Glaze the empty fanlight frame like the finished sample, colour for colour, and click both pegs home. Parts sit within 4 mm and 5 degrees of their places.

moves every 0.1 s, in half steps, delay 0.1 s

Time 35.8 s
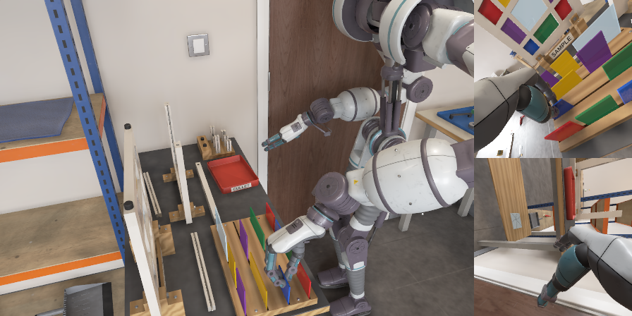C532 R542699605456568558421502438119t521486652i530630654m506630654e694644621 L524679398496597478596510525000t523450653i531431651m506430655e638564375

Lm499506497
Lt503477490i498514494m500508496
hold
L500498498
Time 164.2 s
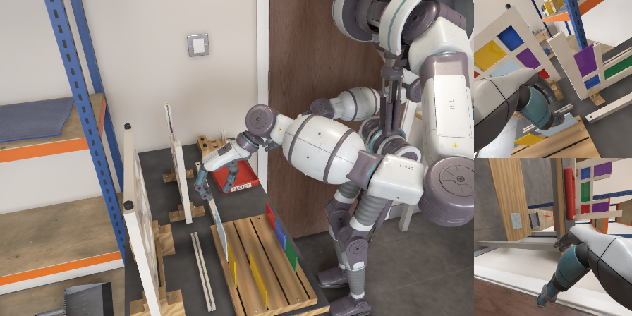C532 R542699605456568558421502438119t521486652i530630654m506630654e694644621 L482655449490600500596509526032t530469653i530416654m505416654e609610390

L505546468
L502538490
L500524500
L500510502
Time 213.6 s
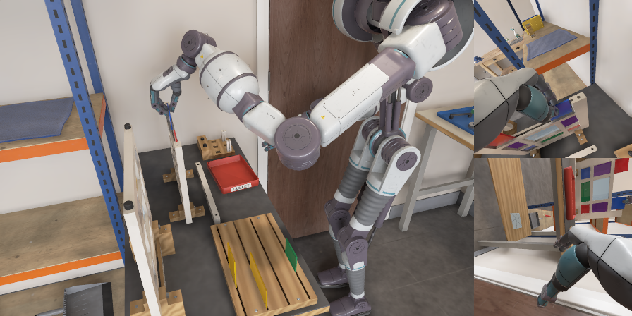C532 R542699605456568558421502438119t521486652i530630654m506630654e694644621 L438620531495598518597500525000t523450653i530432651m506431655e537613448

L500508500
L500506502502500500500
L498502504
L498500506502500502500
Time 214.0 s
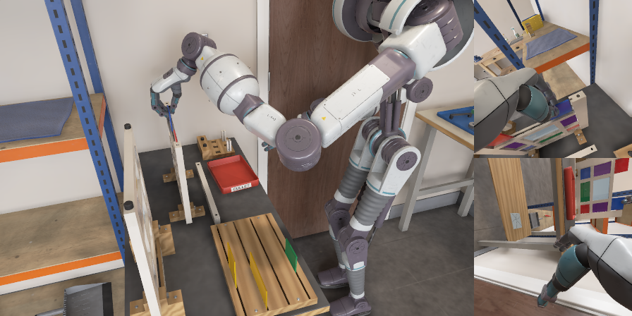C532 R542699605456568558421502438119t521486652i530630654m506630654e694644621 L438621532495598519597500525000t523450653i530432651m506431655e537614448

L498500508502500502500
L500502508
L498500506504500500500
L498500504
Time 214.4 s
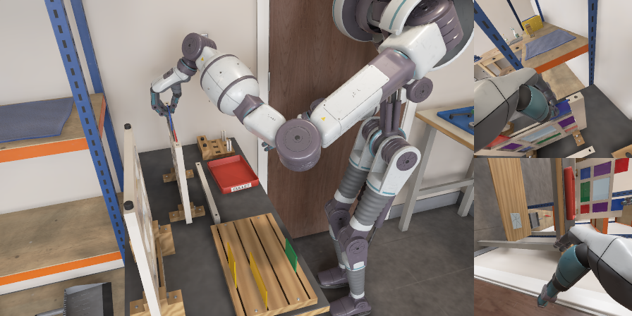C532 R542699605456568558421502438119t521486652i530630654m506630654e694645621 L437622533494598521597501525000t523450653i530432651m506431655e537615449

L500502504
hold
hold
hold
hold
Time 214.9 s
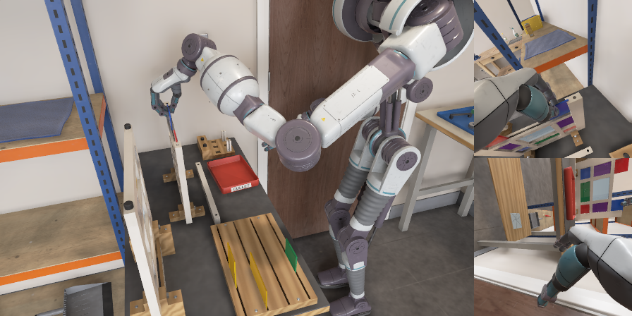C532 R542699605456568558421502438119t521486652i530630654m506630654e694644621 L437622534494598521597500525000t523450653i530432651m506432655e537615450

hold
Lt500513500i500493500m500492499
Lt502511500i499493500m501492500
Lt504511499m501492499
Lt500516500i499492500m501491500
Lt498510500i500488502m499491500
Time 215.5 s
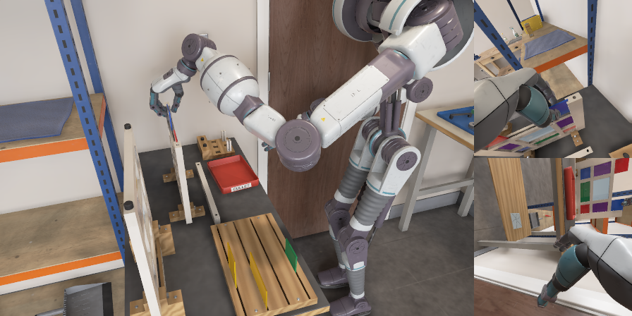C532 R542699605456568558421502438119t521486652i530630654m506630654e694644621 L437622534494598521597500525019t525463652i529424651m507423654e537615450

Lt496506501i500491503m499493501
Lt497500501i501497502m499497501
Li500500502
Li500501501
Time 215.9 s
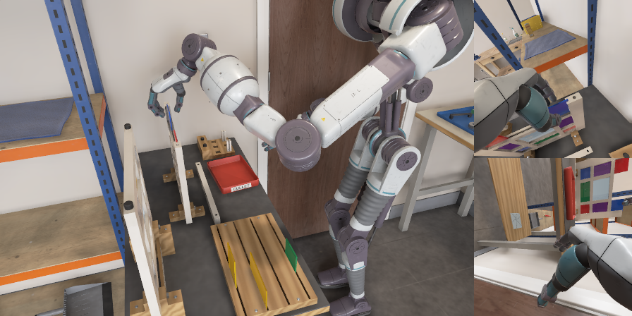C532 R542699605456568558421502438119t521486652i530630654m506630654e694644621 L437622534494598521597500525033t522469653i530416654m506416655e537615450

Lt500499500
hold
hold
L500484500e494488496
L500466500e488480498
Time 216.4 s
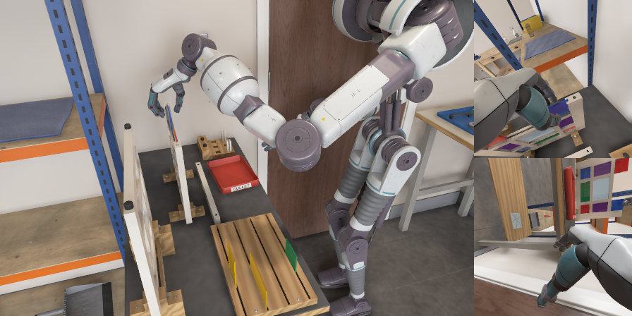C532 R542699605456568558421502438119t521486652i530630654m506630654e694644621 L437622534494598521597500525032t521468653i530416655m506416655e537615449

L510454506e486478502
L524460516
L545482531
L563510543498500500500
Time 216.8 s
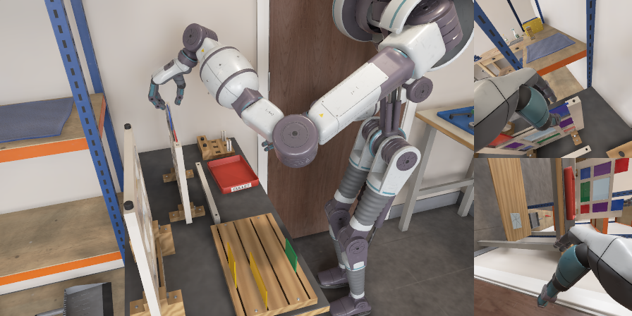C532 R542699605456568558421502438119t521486652i530630654m506630654e694645621 L441613536494597522597501525032t521468653i530416655m506416655e535612450

L573538554496500498500
L573548560496500498500e512532522
L567560559494500496500e511532526
L559570557494500496500e511534530
